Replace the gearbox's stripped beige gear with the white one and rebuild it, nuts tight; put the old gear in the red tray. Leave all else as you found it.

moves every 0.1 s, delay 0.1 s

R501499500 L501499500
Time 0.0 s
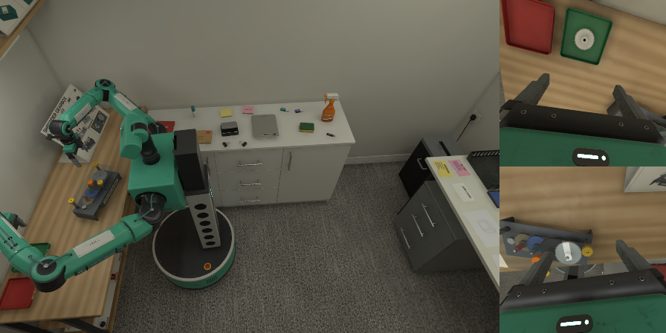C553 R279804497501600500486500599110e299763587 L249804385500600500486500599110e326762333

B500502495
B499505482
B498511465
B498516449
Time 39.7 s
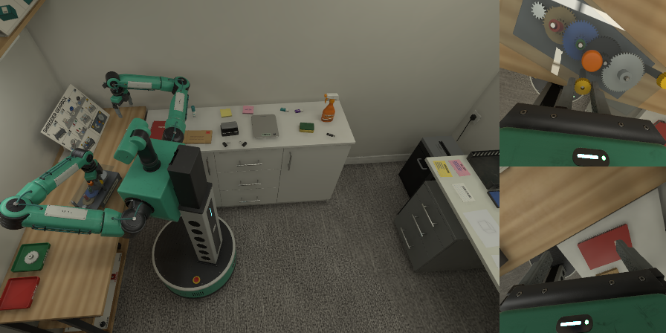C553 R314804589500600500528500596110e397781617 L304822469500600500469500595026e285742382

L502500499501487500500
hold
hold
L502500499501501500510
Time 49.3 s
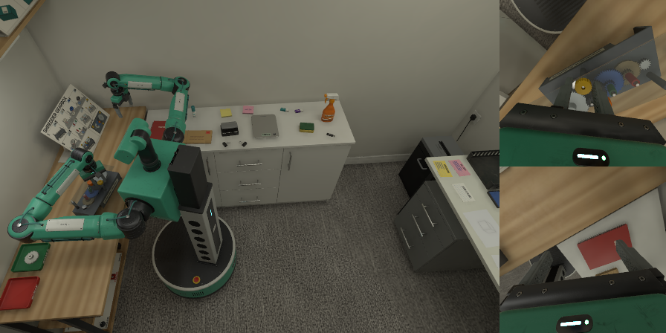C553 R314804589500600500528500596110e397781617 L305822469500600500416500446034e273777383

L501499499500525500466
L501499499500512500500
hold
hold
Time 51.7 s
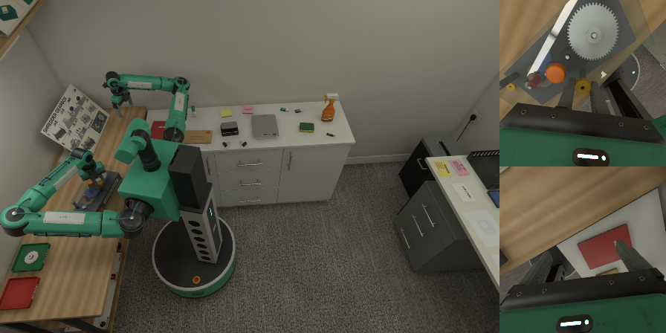C553 R314804589500600500528500596110e397781617 L304822469500600500580500560026e280755380

L502499499501443500500
L502499499501443500500e508482502
L502499499501442500500
L502499499501442500500e510480503
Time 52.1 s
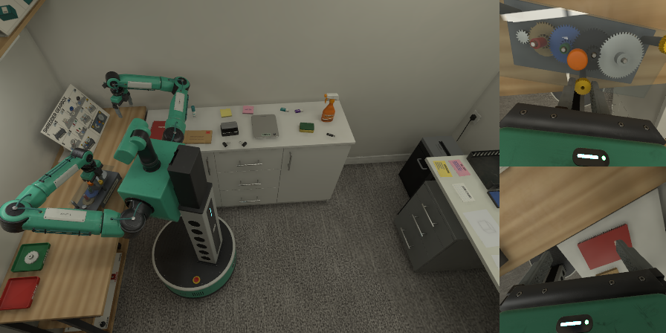C553 R314804589500600500528500596110e397781617 L304822469500600500510500599026e283747381

L502499499501446500500
L502499499501466500500
L502499499501487500500
hold
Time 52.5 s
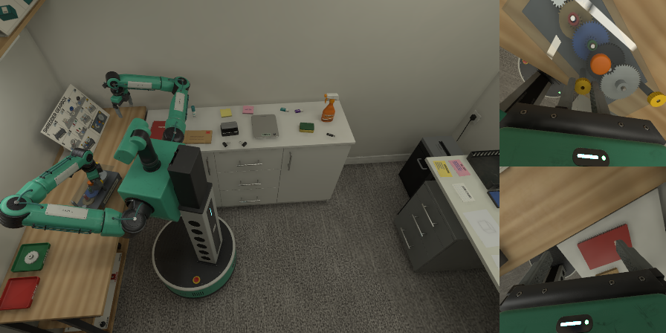C553 R314804589500600500528500596110e397781617 L304822469500600500451500587026e287740382

hold
L502499499501501500510
L502499499501501500508
hold
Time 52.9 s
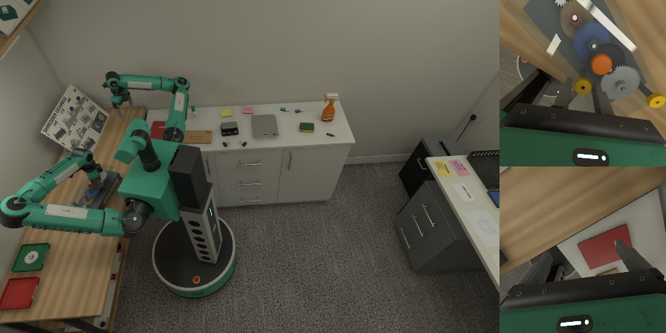C553 R314804589500600500528500596110e397781617 L304822469500600500450500586035e287740382

hold
L500500499500504500500
L501500499500523500500e496507500
L501499499500543500500
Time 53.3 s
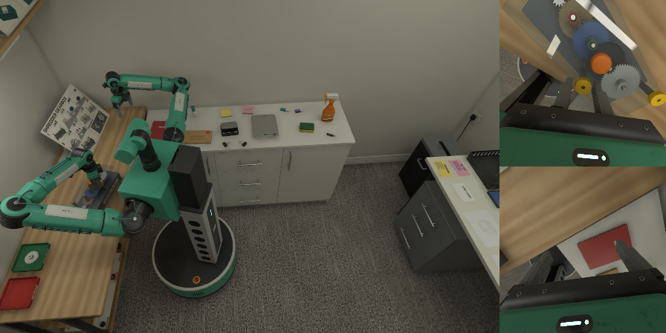C553 R314804589500600500528500596110e397781617 L304822469500600500455500589034e286741382

L501499499500553501500
L500499499500555501500e490520499
L500500499499556500500
L501500499499556500500e491519500
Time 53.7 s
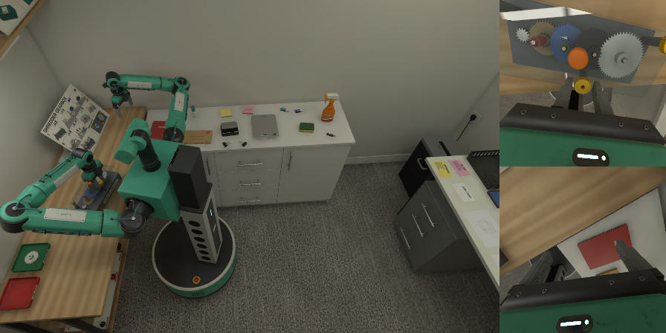C553 R314804589500600500528500596110e397781617 L304822469499600500529500596034e283747381

L501500499500556500500
L501499499500556500500e493517499
L501499498500556501500
L501499499499556501500
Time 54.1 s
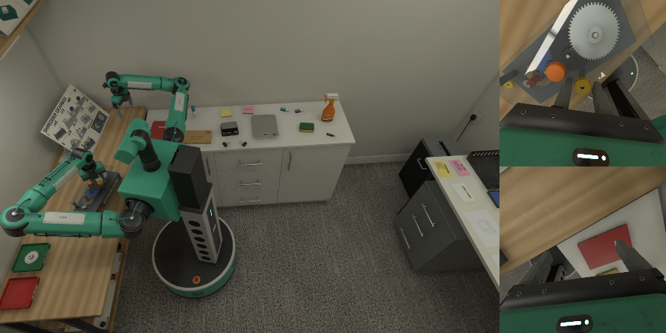C553 R314804589500600500528500596110e397781617 L304822469500600500589500545034e280755380

L501500499499556500500e494516502
L501500499499556500500
L500499499500556501500
L501499499500556501500e495515501
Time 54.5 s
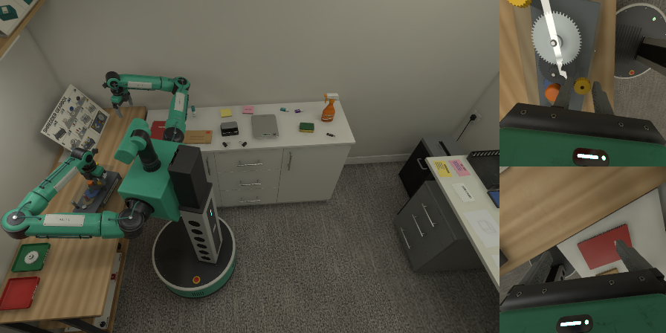C553 R314804589500600500528500596110e397781617 L305822469500600500594500466034e277762381

L501499498500556500500
L501500499500556500500
L500500499500556500500e497513502
L501500499499556501500
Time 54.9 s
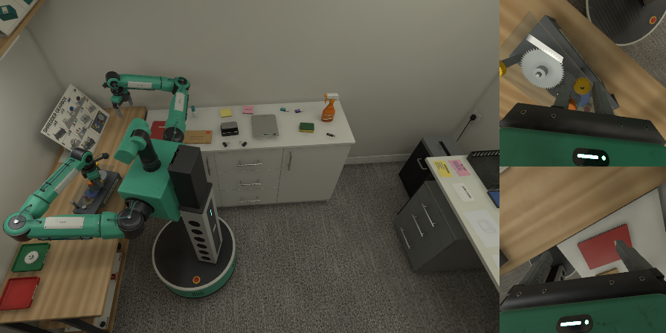C553 R314804589500600500528500596110e397781617 L305822469500600501540500408034e275769381

L501499499500556501500
L501499499500556500500
L500499498500556500500e498512502
L501500499500556501500
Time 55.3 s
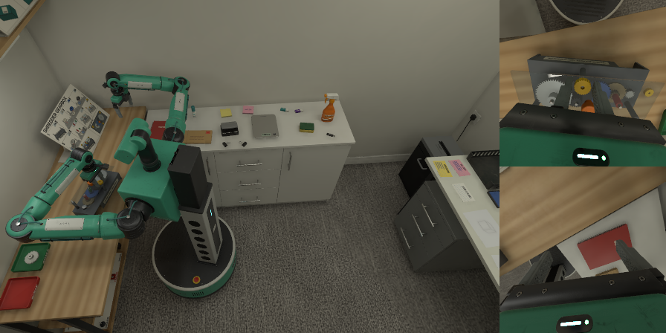C553 R314804589500600500528500596110e397781617 L304822469500600500461500408034e274774382

L501500499500556501500
L501499499499553500500
L501499499499540500500e499506503
L501499499500525500466
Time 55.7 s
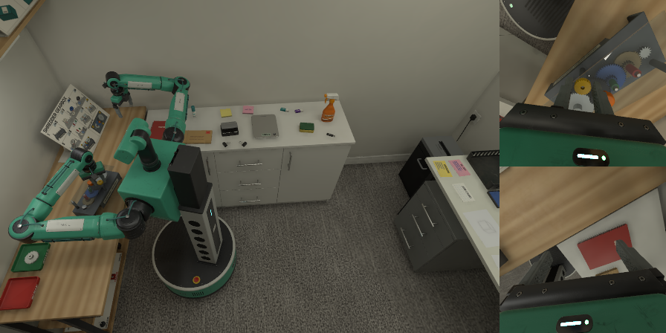C553 R314804589500600500528500596110e397781617 L304822469500600500408500461034e273779383

L501499499500512500500
hold
hold
L501499499501496500500
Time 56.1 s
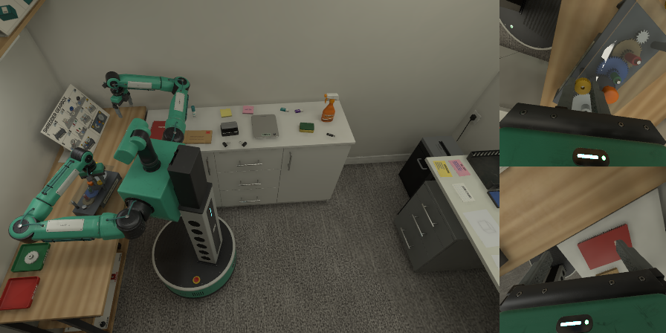C553 R314804589500600500528500596110e397781617 L304822469500600500403500476026e273779383

L501499499501477500500
L501499499501456500500
L501499499501445500500e502489498
L501499499501443500500
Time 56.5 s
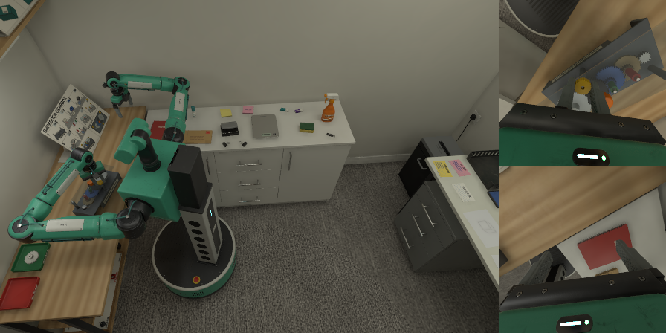C553 R314804589500600500528500596110e397781617 L304822469500600500421500439026e273778383

L501499499501442500500e503486499
L501499499501442500500
L501499499501442500500
L501499499501443500500e503487497
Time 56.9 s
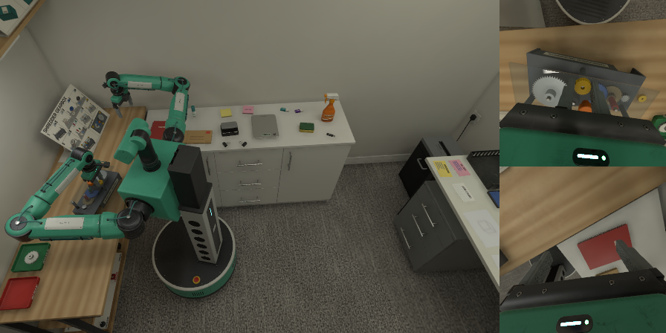C553 R314804589500600500528500596110e397781617 L304822469500600500493500400026e274772382

L501499499501443500500
L501499499501442500500
L501499499501442500500e504485497
L501499499501443500500
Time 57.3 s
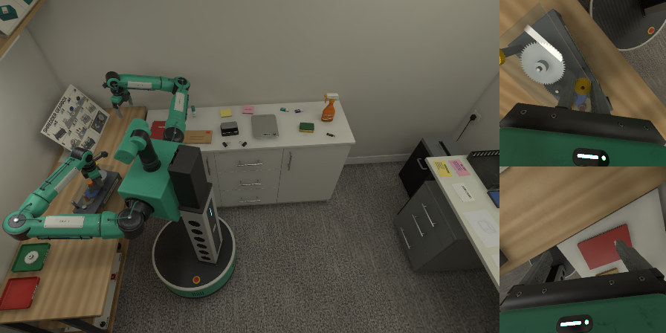C553 R314804589500600500528500596110e397781617 L304822469500600499569499427026e276767382

L501499498501443500500
L501499498501443501500
L501499498501442500500e506483499
L501499498501442500500
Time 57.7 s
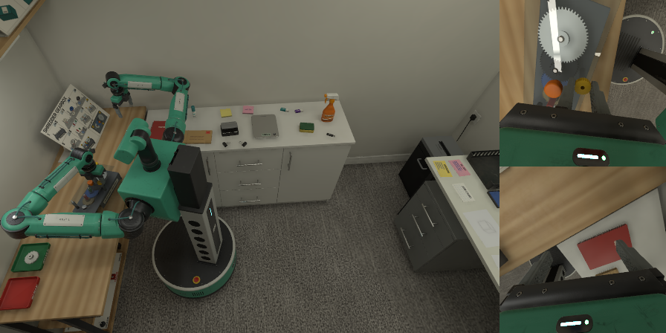C553 R314804589500600500528500596110e397781617 L304822469500600500600500501026e277761381

L502499498500442500500
L502499498500442500500e507483502
L502499499500443500500
L502499499501443500500e508482502
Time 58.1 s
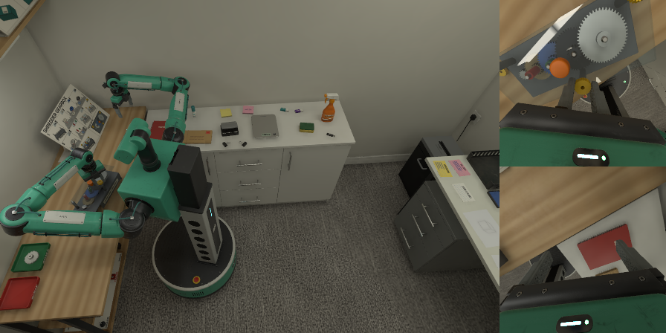C553 R314804589500600500528500596110e397781617 L304822469499600500566500575026e280753381

L502499499501443500500
L502499499501443499500e509481502
L502499499501443499500
L502499499501446500500
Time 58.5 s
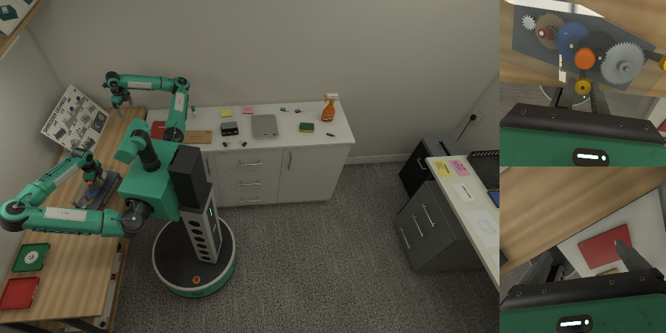C553 R314804589500600500528500596110e397781617 L304822469500600500489500599026e284745381

L502497499500465500500
L502495499
hold
hold
